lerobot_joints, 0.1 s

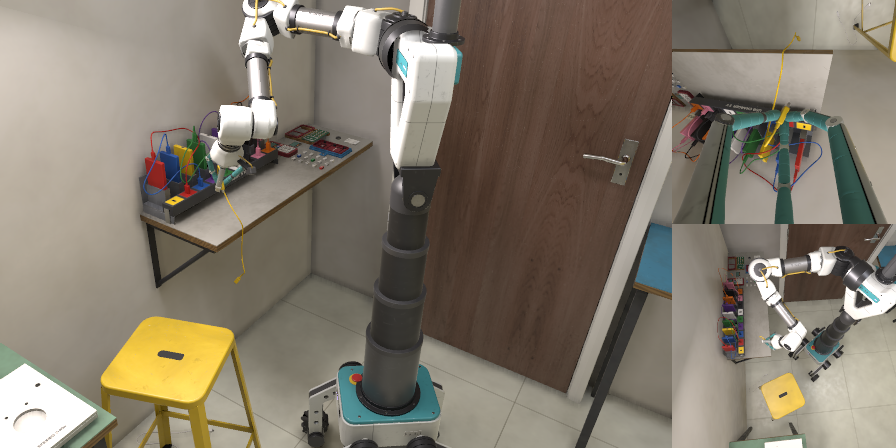R joints 96 34 -129 125 62 -92 76, 486 -245 987, 20 -53 -82, 93 36 0, 3, tips 0 -12 199, 4 4 198, -5 3 198. Torso joints 510. Base. Camera 324 1204 1737, -10 -85 -52, -100 9 4
{"j1.pos": 96.0, "j2.pos": 34.4, "j3.pos": -129.1, "j4.pos": 125.5, "j5.pos": 62.3, "j6.pos": -92.0, "j7.pos": 75.7, "grip.pos": 2, "thumb_x.pos": 0.0, "thumb_y.pos": -11.7, "thumb_z.pos": 198.7, "index_x.pos": 4.3, "index_y.pos": 3.6, "index_z.pos": 198.5, "middle_x.pos": -5.1, "middle_y.pos": 3.4, "middle_z.pos": 198.1, "t1.pos": 509.8, "forward.pos": 0.0, "left.pos": 0.0, "turn_left.pos": 0.0}

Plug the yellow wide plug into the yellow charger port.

{"j1.pos": 91.3, "j2.pos": 36.3, "j3.pos": -132.6, "j4.pos": 123.5, "j5.pos": 45.8, "j6.pos": -91.3, "j7.pos": 69.4, "grip.pos": 12, "thumb_x.pos": 1.0, "thumb_y.pos": 15.0, "thumb_z.pos": 187.0, "index_x.pos": -8.5, "index_y.pos": -15.5, "index_z.pos": 189.5, "middle_x.pos": 5.9, "middle_y.pos": -15.6, "middle_z.pos": 190.1, "t1.pos": 512.4, "forward.pos": 0.2, "left.pos": 0.0, "turn_left.pos": 0.0}
